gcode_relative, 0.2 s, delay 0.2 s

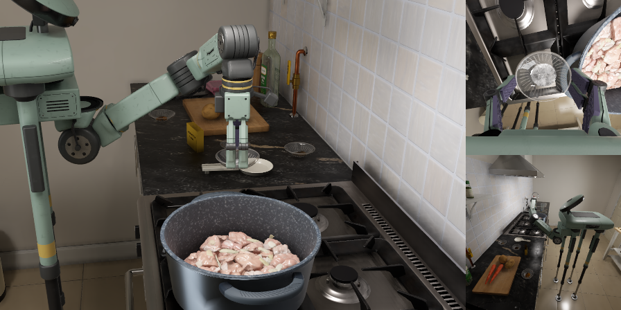R 527 -438 212, 2 0 -100, -32 -95 0, 93. Base. Camera 144 -1512 693, 30 87 -39, 95 -32 2

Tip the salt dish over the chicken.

G91 G1 X-7.1 Y-39.0 Z3.8 A-1.8 B-5.8 C-0.2 S88.5
